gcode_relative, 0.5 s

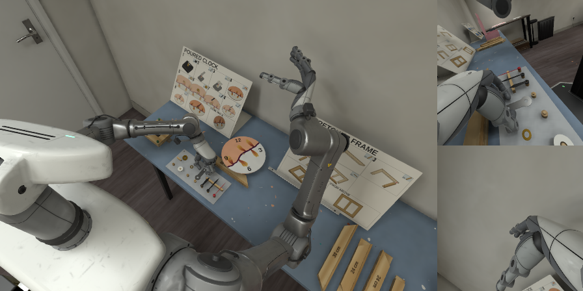R 656 -152 563, 35 92 17, 92 -37 10, 104, tips 9 -10 133, 25 112 135, 7 113 135, -11 113 131. L 509 47 12, -29 2 -96, 12 99 -1, 13, tips 16 -29 122, 18 -71 123, 7 -47 80, -10 -43 71. Base. Camera 65 -276 1004, 50 27 -82, 47 -88 -1

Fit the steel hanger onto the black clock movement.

T2 G91 G1 X0.2 Y0.5 Z-2.8 A0.0 B0.0 C0.0 S7.5
T2 M100 (thumb) 0.3 -4.8 0.5
T2 M100 (index) 0.1 4.0 0.8
